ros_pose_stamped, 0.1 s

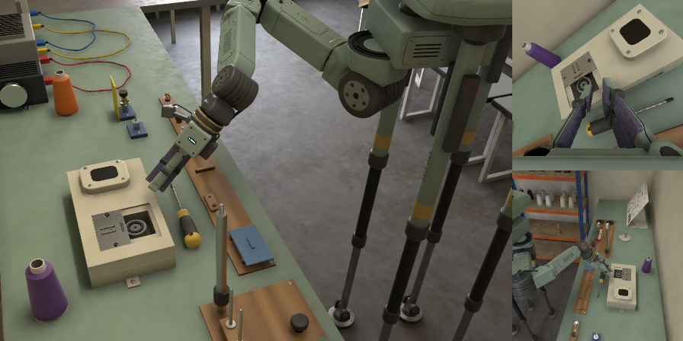R 701 134 919, 65 19 -73, -18 -90 -39, 16. Base. Camera 668 1017 1626, -15 -78 -61, -99 16 4
pose: {position: {x: 0.7012, y: 0.1339, z: 0.9187}, orientation: {x: -0.918, y: 0.153, z: -0.329, w: 0.158}}
gripper: {position: 0.0160}
base: {forward: 0.0000, left: 0.0000, turn_left: 0.000}

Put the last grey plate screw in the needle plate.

pose: {position: {x: 0.6706, y: 0.1240, z: 0.9107}, orientation: {x: -0.944, y: -0.055, z: -0.317, w: 0.071}}
base: {forward: 0.0001, left: 0.0000, turn_left: 0.000}
